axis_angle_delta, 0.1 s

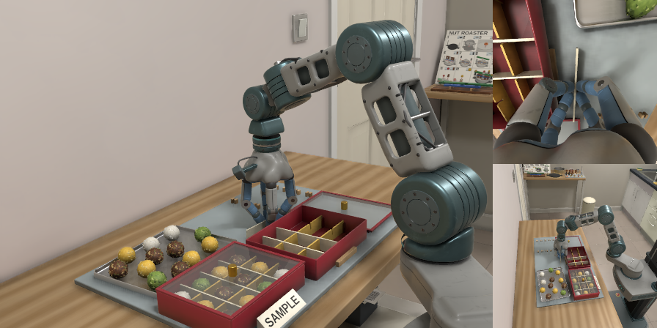R 559 -204 39, 0 0 -100, 68 -73 0, 10, tips 0 -14 158, 16 0 158, 0 15 158, -15 0 158. Base. Camera -88 697 520, 59 -75 -30, -80 -60 -5

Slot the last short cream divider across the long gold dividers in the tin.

position: 0.0 0.0 0.0; rotation: -0.61 0.12 -0.78 0.1; gripper: 0.0; thumb: 0.0 0.1 0.0; index: -0.1 0.0 0.0; middle: 0.0 -0.5 0.0; ring: 0.6 0.0 0.0
base: 0.0 0.0 0.0
